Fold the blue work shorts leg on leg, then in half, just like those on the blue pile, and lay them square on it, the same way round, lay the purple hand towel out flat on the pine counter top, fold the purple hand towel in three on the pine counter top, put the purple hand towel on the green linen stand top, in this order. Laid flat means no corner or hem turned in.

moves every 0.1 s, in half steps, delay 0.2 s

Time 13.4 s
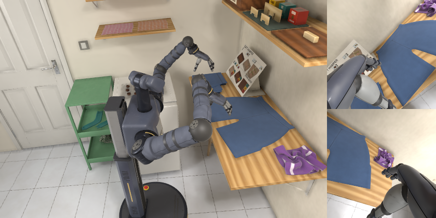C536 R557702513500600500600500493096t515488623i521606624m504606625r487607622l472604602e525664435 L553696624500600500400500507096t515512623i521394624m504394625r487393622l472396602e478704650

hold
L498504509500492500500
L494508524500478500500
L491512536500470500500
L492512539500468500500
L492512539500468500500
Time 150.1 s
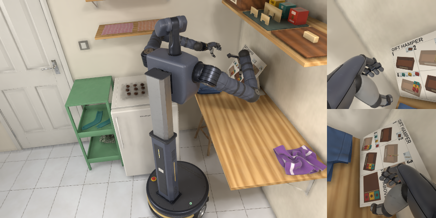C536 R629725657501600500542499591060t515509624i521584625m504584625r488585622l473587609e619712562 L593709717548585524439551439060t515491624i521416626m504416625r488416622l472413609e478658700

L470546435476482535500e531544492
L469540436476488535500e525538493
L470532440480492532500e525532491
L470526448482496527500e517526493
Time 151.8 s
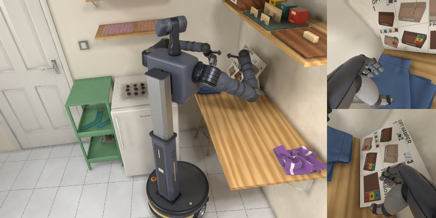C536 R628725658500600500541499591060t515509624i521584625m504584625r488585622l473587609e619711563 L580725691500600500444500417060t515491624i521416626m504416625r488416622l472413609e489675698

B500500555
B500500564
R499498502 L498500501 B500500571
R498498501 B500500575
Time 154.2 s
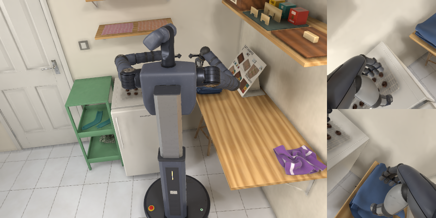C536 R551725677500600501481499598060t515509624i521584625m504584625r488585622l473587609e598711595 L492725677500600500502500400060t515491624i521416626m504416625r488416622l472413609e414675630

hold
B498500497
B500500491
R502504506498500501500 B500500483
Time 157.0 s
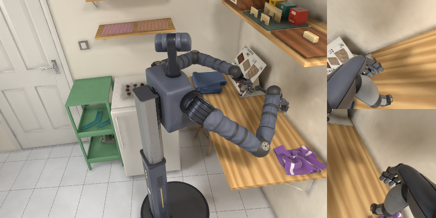C536 R646725529500600500579500561060t515509624i521584625m504584625r488585622l473587609e594711450 L619725581500600500411500454060t515491624i521416626m504416625r488416622l472413609e541675630

R498498501 B497500434
B497500439
L499500502 B497500444
L499500504 B498500449
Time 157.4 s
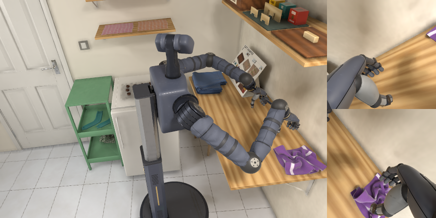C536 R645725495500600500590500543060t515509624i521584625m504584625r488585622l473587609e577711428 L629725552500600500404500473060t515491624i521416626m504416625r488416622l472413609e563675615

B498500455
R501500502 B498500462
B498500468
R499498504 B499500475
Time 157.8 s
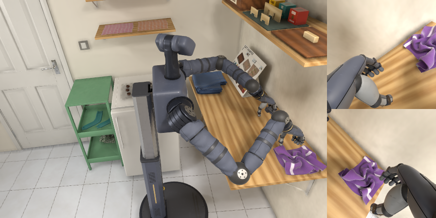C536 R639725471500600500596500528060t515509624i521584625m504584625r488585622l473587609e561711415 L632725529500600500401500489060t515491624i521416626m504416625r488416622l472413609e577675603

B499500482
R501500504500498500500 L501500504500498500500 B499500489
hold
hold
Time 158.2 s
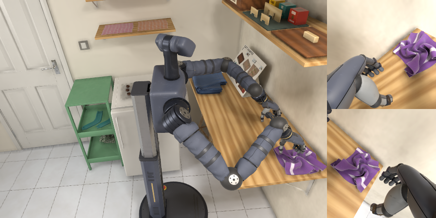C536 R635725459500600500598500521060t515509624i521584625m504584625r488585622l473587609e553711410 L633725518500600500400500497060t515491624i521416626m504416625r488416622l472413609e584675595

hold
R523526508500502500500t500503500i500498500m500499500r500496500l500496500 B500500500
R545554515500506500500t501513499i500493500m500497500
R550566518500508500500t500504500i500498500m500499500
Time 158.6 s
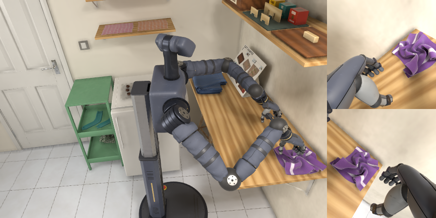C536 R634725458500600500598500521060t515509624i521584625m504584625r488585622l473587609e552711410 L633725517500600500400500497060t515491624i521416626m504416625r488416622l472413609e584675594

R545562515500508500500t501514499i500492500m500495500
R539560513500508500500t500496500i500501500m500498500
R532556512499506498500i500501500
R527554509499506498500
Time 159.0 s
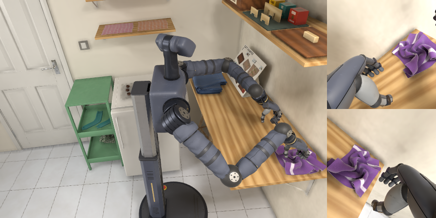C536 R644737461500600500599500516047t515518624i521579625m504582625r488581622l473583609e555714417 L633725517500600500400500497060t515491624i521416626m504416625r488416622l472413609e584675594

R523554508499508498500
R519552507500508500500
R516550506500506500500
R513546503499508498500
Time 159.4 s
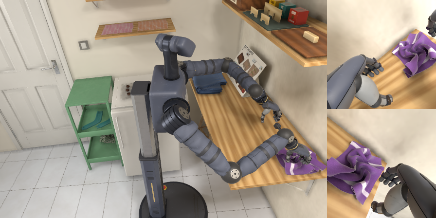C536 R650749463500600500599500511051t515514624i521580625m504580625r488581622l473583609e557717423 L633725517500600500400500497060t515491624i521416626m504416625r488416622l472413609e584675594

R509544502499508498500
R505542503
R503540503
R502536501
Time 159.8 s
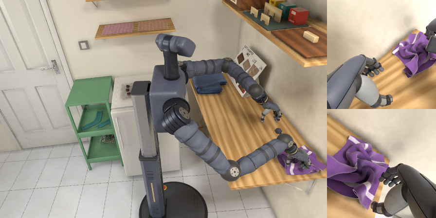C536 R653760464500600500600500505052t515513624i521580625m504580625r488581622l473583609e557719427 L633725517500600500400500497060t515491624i521416626m504416625r488416622l472413609e584675594

R502532499
R500520500
hold
hold
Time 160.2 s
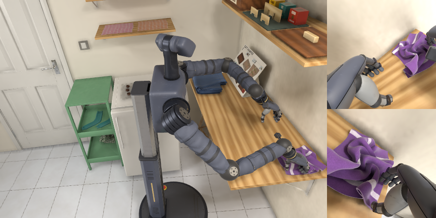C536 R654768464500600500600500505052t515513624i521580625m504580625r488581622l473583609e556721430 L633725517500600500400500497060t515491624i521416626m504416625r488416622l472413609e584675594

hold
R500504500
R502510499
R502516501
R504516501
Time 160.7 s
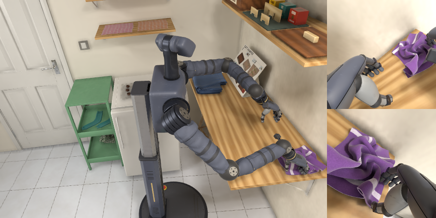C536 R654769464500600500600500505052t515513624i521580625m504580625r488581622l473583609e556721430 L633725517500600500400500497060t515491624i521416626m504416625r488416622l472413609e584675594

R502514499
R502510499
R499512498
R499510498
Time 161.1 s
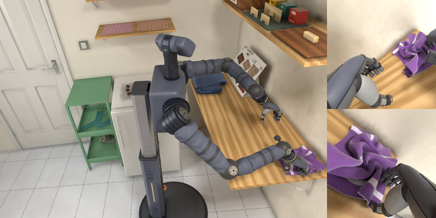C536 R655772465500600500600500505052t515513624i521580625m504580625r488581622l473583609e556722431 L633725517500600500400500497060t515491624i521416626m504416625r488416622l472413609e584675594

Rt500501501
hold
Ri500502501
Rm500502501
hold
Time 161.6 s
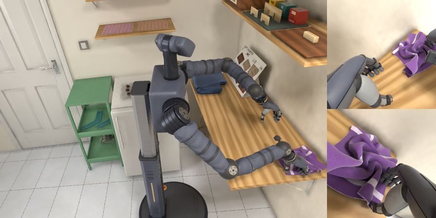C536 R655772465501600500600499505052t515513625i521580625m504580625r488581622l473583609e556722431 L632725517500600500400500497060t515491624i521416626m504416625r488416622l472413609e584675594

Ri500501500
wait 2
Rt500505500i500495500m500495500r500495500l500494500
R498510499
Ri500495500m500495500r500495500l500494500
Rt500505500i500493500m500495500r500495500l500494500
Rm500495500r500495500l500494500
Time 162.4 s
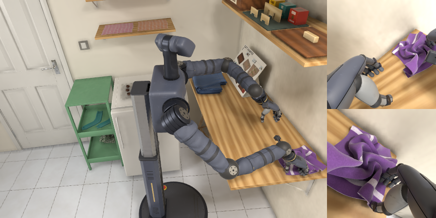C536 R655772465501600500600499505048t515514625i521577626m504577625r488577622l473578609e556722431 L632725517500600500400500497060t515491624i521416626m504416625r488416622l472413609e584675594

Rt500506500i500493500m500495500r500495500l500495500
Rt500506499i500493499m500495500r500495500l500495500
Rt501507499i500493499m500495500r500495500l500495500
Rt501507500i500493500m500495500r500495500l500495500
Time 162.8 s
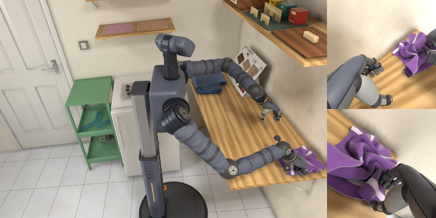C536 R655772465501600500600499505039t514517625i521571626m504572625r488571622l473571609e556722431 L632725517500600500400500497060t515491624i521416626m504416625r488416622l472413609e584675594

Rm500495500r500495500l500496500
Rt500505500i500495500m500495500r500495500l500495500
Rt500507499i500493499m500495500r500495500l500496500
Rt500507499i500493499m500495500r500495500l500496500
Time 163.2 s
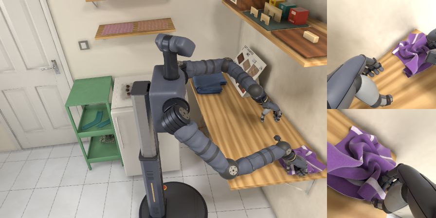C536 R655772465501600500600499505027t515523625i521563626m504565625r488565622l472565609e556722431 L633725517500600500400500497060t515491624i521416626m504416625r488416622l472413609e584675594

Rt500506500m500495500r500495500l500496500
Rt500505500i500496500m500495500r500495500l500496500
Rt500505500i500496500m500495500r500495500l500496500
Rt500506500i500496500m500495500r500495500l500496500
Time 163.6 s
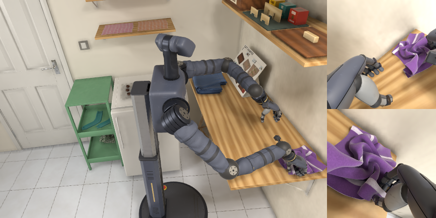C536 R655772465501600500600499505014t515529624i521556625m504559625r488558622l472560609e556722431 L633725517500600500400500497060t515491624i521416626m504416625r488416622l472413609e584675594

Rt500506500i500495500m500495500r500494500l500495500
Rt500507500i500495500m500495500r500494500l500495500
Rt500503499i500494499m500495500r500495500l501495500
Ri500497499m500494500
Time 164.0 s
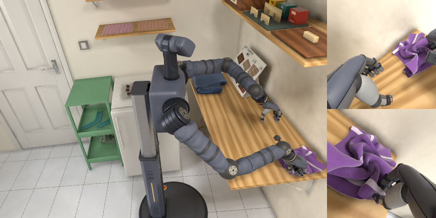C536 R655772465501600500600499505006t515532625i521553626m504553625r488552622l472554609e556722431 L632725517500600500400500497060t515491624i521416626m504416625r488416622l472413609e584675594

Rt502520494i499490497m500496498
R497510497t504534487i498484493m501494496l500499500
Rt506544479i497478489m501491494
hold
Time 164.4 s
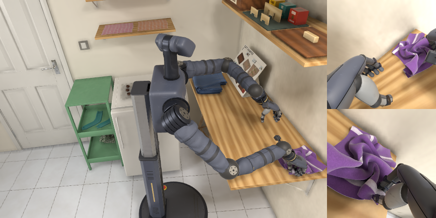C536 R655772465501600500600499505004t515531625i521550626m504549626r488547622l473549609e557722431 L633725517500600500400500497060t515491624i521416626m504416625r488416622l472413609e584675594

Rt505543479m501489494
hold
Rt505543479
Ri496477489
hold
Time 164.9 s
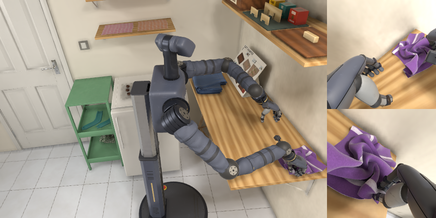C536 R655771465501600500600499505002t515534625i522550626m504551626r488547622l472549609e556722431 L632725517500600500400500497060t515491624i521416626m504416625r488416622l472413609e584675594

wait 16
R494498493 L498518492500504500500t500508500i500491500m500491500r500491500l500493498
R488486485499498502500 L496536485500508500500t500510500i500490500m500490500r500489500l500492498
R483480476 L493544475500510500500m500492500
R479478468500496500500 L494542469500512500500l500497499
R474482464 L493542465500512500500
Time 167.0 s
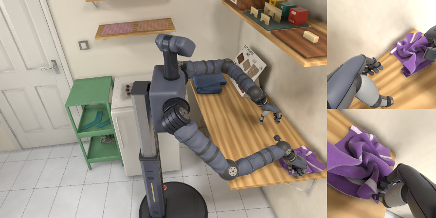C536 R654770463500600500600500505002t515534625i522550626m504551626r488547622l472549609e556722429 L632729516500600500400500499074t515497625i521408626m504409625r487408622l472407608e584677593

R471488462501496502500 L492540463500510500500
R472492464 L495538464500510500500
R472494466 L497536464500510500500e504514470
R473498468500498500500 L495534466500510500500e504512474
